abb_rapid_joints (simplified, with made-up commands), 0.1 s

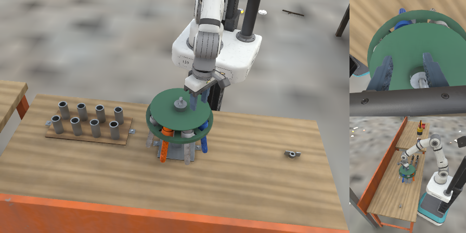R joints -17 20 114 0 46 -52, 505 135 263, 0 -1 -100, 94 -35 0, 44. Torso joints 523. Base. Camera 1254 348 992, -65 -25 -72, -41 91 4
MoveAbsJ [-17.1,20.1,113.8,-0.5,46.4,-51.8], v10, fine, tool0;
g_MoveTo 43.7;
Set_torso [523.0];
Set_base [0.0,0.0,0.0];

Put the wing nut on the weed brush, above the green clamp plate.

MoveAbsJ [-23.1,23.9,113.0,0.3,43.2,-54.3], v400, fine, tool0;
Set_base [-0.1,0.0,0.0];
